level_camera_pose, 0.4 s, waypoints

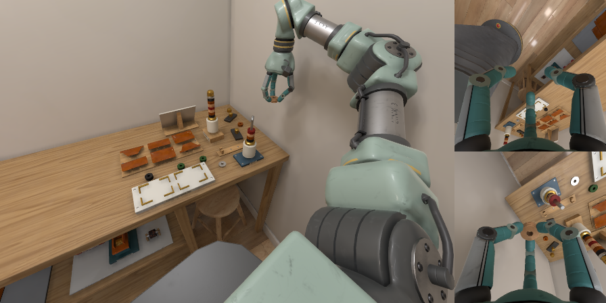R 171 270 599, 0 100 0, -86 0 52, 26, tips 0 -22 146, 17 10 146, -18 10 146. L -378 255 -62, 0 100 0, -99 0 -15, 55, tips 0 36 146, 31 -18 146, -31 -17 146. Base. Head -39 42. Camera 557, 0 67 74, 100 0 0
R543568400500600500414500552026t500500500i500500500m500500500 L405564234500600500401500485055t500500500i500500500m500500500 B500500500 E500500

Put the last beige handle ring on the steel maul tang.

R528567397500600500409500541011t500512495i484492492m515490492 B500500499 E504500
